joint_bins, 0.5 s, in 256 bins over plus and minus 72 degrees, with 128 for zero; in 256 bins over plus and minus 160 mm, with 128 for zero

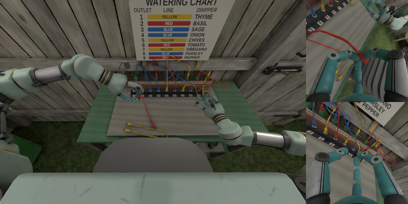R joints 46 72 -92 134 -18 -73 -144, 481 -301 163, 97 10 -22, 10 -99 1, 17, tips 0 -34 147, 8 3 147, -6 3 146. L joints 85 52 -87 120 -85 55 -62, 425 65 256, 0 -75 -66, -27 -64 72, 7, tips 0 24 131, 5 1 131, -5 1 131. Torso joints 425. Base. Head 0 53. Camera 99 -1 632, 60 0 -80, 0 -100 0

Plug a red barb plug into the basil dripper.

128 128 128 128 128 128 128 28 128 128 128 128 128 128 128 128 128 113 138 151 131 149 113 59 36 128 128 128 128 128 128 128 128 128 129 128 128 128 128 128
